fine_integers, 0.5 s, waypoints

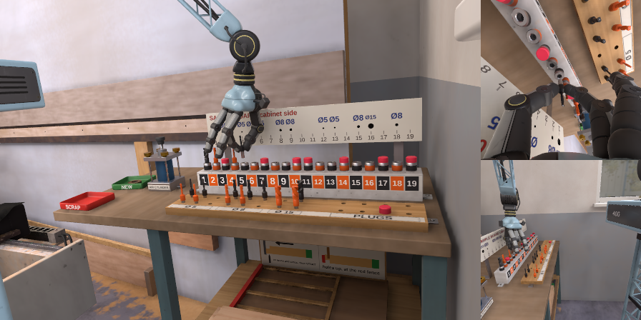R 599 -402 148, 10 14 -98, -67 74 4, 7, tips 0 -15 175, 30 97 175, 0 15 177, -30 97 175. Base. Camera -398 -556 311, 97 16 -20, 14 -98 -10
59922,-40178,14758,-10776,27900,1443,663,0,-1509,17466,3034,9748,17514,0,1485,17722,-3034,9716,17523,0,0,0

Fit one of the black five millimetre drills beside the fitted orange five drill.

59933,-40264,14015,-10748,27864,1365,0,0,751,16390,3034,9444,17659,0,-2072,15699,-3034,9478,17594,-1,0,-3
